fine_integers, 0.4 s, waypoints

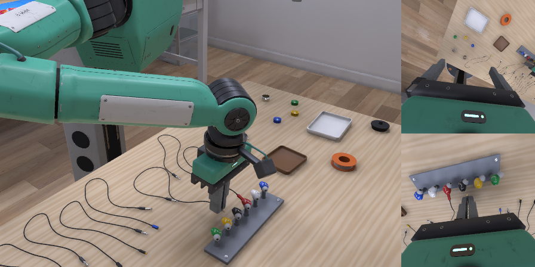R 434 -456 37, -6 3 -100, -37 -93 0, 4. L 500 -12 337, 0 0 -100, 0 -100 0, 110. Camera 572 -994 525, -26 81 -52, 95 31 0
43401,-45616,3699,-30696,5907,1077,405,50045,-1191,33672,-31394,0,22,11000

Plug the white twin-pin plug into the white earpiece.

44817,-43017,7594,-29810,5372,5298,0,50125,-1156,33641,-31408,-1,14,11000
